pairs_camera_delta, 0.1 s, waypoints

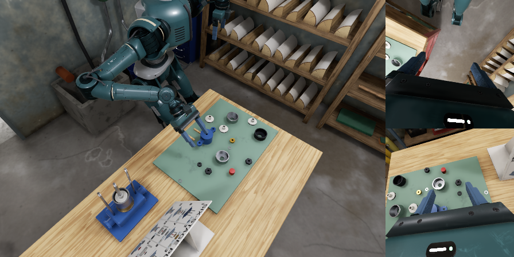R 24 35 948, 57 78 26, -62 61 -49, 74. L 132 -496 1220, -2 61 79, 41 -72 56, 110. Base. Camera 937, 2 -61 -79

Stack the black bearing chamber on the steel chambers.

R: position x=+83 y=-11 z=+34 rotation rx=+0.0 ry=+0.1 rz=+0.1 | L: position x=+0 y=+0 z=+0 rotation rx=+0.0 ry=+0.0 rz=+0.0 | base forward=+0 left=+0 turn_left=+0.0
